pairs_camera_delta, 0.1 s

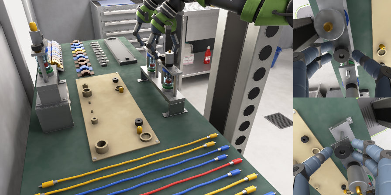R 4 -238 940, 2 84 54, 100 0 -4, 33, tips 0 -25 146, 12 25 147, -12 24 146. L 61 -157 810, 2 85 53, -100 4 -3, 33, tips 0 26 145, 12 -24 147, -12 -25 146. Base. Camera 478, -2 -85 -53

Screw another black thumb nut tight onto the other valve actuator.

R: position x=-1 y=+0 z=+0 rotation rx=-1.0 ry=-22.3 rz=-13.8 grip=-1 thumb thumb_x=+0 thumb_y=+2 thumb_z=+0 index index_x=+0 index_y=-1 index_z=+0 middle middle_x=+0 middle_y=-1 middle_z=+0 | L: position x=-1 y=-1 z=+0 rotation rx=-0.5 ry=-22.7 rz=-13.6 grip=-1 thumb thumb_x=+0 thumb_y=-1 thumb_z=+0 index index_x=+0 index_y=+1 index_z=+0 middle middle_x=+0 middle_y=+1 middle_z=+0 | base forward=+0 left=+0 turn_left=+0.0
